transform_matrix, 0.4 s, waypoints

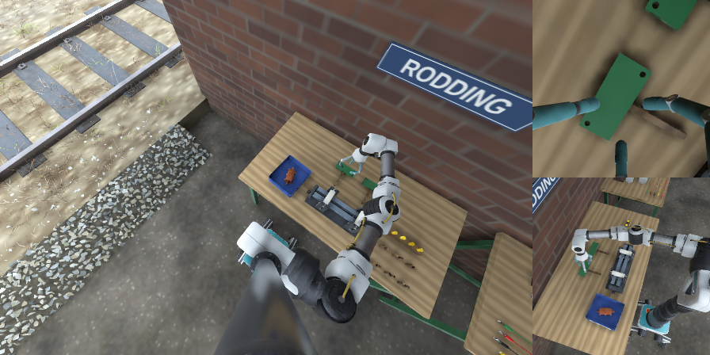R 720 -97 75, 0 0 -100, -100 0 0, 60, tips 0 -36 199, 31 18 200, -32 18 200. Base. Camera 25 29 1119, 28 22 -93, 61 -79 0
matrix: 0.003 -1.000 -0.002 0.720 -1.000 -0.003 0.004 -0.097 -0.004 0.002 -1.000 0.075; gripper: 0.060; thumb: 0.000 -0.036 0.199; index: 0.031 0.018 0.200; middle: -0.032 0.018 0.200
base: 0.000 0.000 0.000

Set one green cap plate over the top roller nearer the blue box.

matrix: 0.002 -1.000 -0.002 0.720 -1.000 -0.002 0.004 -0.097 -0.004 0.002 -1.000 0.019; gripper: 0.093; thumb: 0.000 -0.052 0.199; index: 0.045 0.026 0.200; middle: -0.046 0.026 0.200
